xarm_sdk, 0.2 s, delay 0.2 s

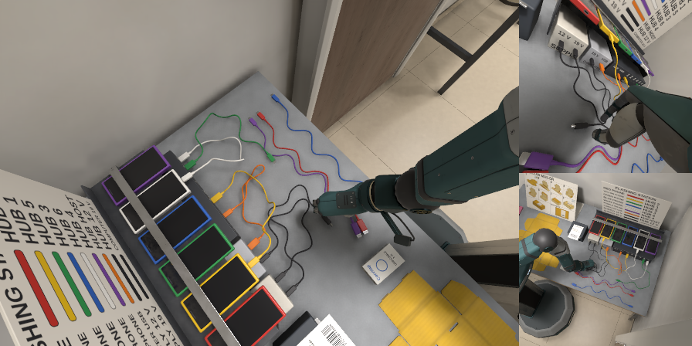R 402 322 54, 8 -6 -100, 65 76 1, 10, tips 15 29 124, 15 64 126, 6 44 75. Base. Camera 395 501 719, 27 -16 -95, -64 -76 -5
arm.set_servo_cartesian([401.5, 321.9, 54.3, 179.7, 5.6, 139.4])
arm.set_gripper_position(86)
arm.move_thumb(15.1, 29.1, 124.5)
arm.move_index(15.2, 63.8, 125.5)
arm.move_middle(6.2, 44.0, 74.5)
base.move(0.0, 0.0, 0.0)

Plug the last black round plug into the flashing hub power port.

arm.set_servo_cartesian([401.4, 318.9, 49.9, 179.9, 5.1, 138.4])
arm.set_gripper_position(90)
arm.move_thumb(15.3, 28.9, 124.5)
arm.move_index(14.9, 64.5, 125.6)
arm.move_middle(6.0, 44.4, 74.6)
base.move(0.2, 0.0, 0.0)
